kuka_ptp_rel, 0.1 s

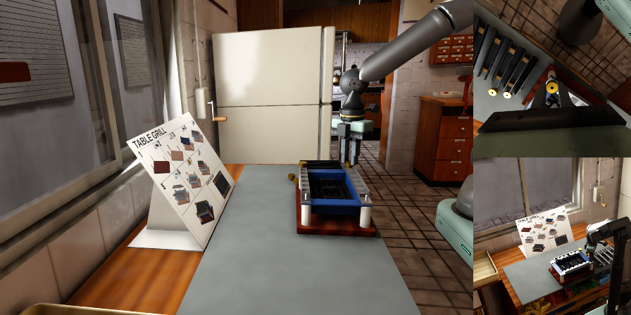R joints 11 1 3 125 0 54 130, 396 -54 125, 0 1 -100, -66 76 1, 22. Torso joints 480. Base. Camera 568 865 410, 17 -94 -29, -98 -17 -5

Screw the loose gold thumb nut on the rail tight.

PTP_REL {A1 -0.24, A2 -0.08, A3 -0.25, A4 0.08, A5 0.02, A6 -0.09, A7 9.59}
GRIP(14.4)
